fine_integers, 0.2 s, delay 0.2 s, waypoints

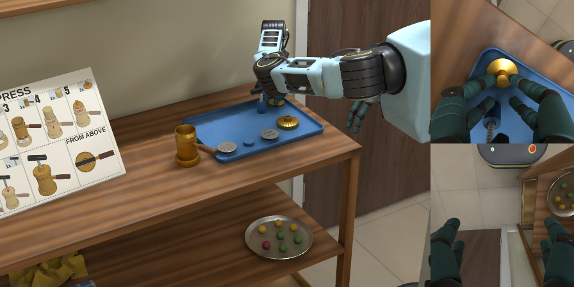R 406 -64 -25, 0 0 -100, 0 100 0, 112, tips 19 -66 131, 19 66 131, -19 66 131, -19 -66 131. L 593 174 35, 0 0 -100, -83 -55 0, 17, tips 19 16 131, 19 -17 131, -19 -18 131, -19 18 131. Base. Camera -991 1034 948, 79 -33 -51, -41 -91 -5
40621,-6367,-2540,-4,-31391,25,11170,1857,-6584,13116,1857,6568,13122,-1857,6568,13122,-1857,-6568,13122,59309,17449,3543,27649,-14855,-34,1713,1896,1645,13126,1857,-1687,13090,-1857,-1832,13073,-1857,1756,13107,0,0,0

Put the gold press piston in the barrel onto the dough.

40620,-6286,-2528,-4,-31400,20,11170,1857,-6583,13117,1857,6567,13123,-1857,6567,13123,-1857,-6567,13123,59318,17448,3351,27658,-14853,-27,0,1897,1403,13134,1857,-1251,13090,-1857,-1242,13073,-1857,1146,13105,-12,42,0
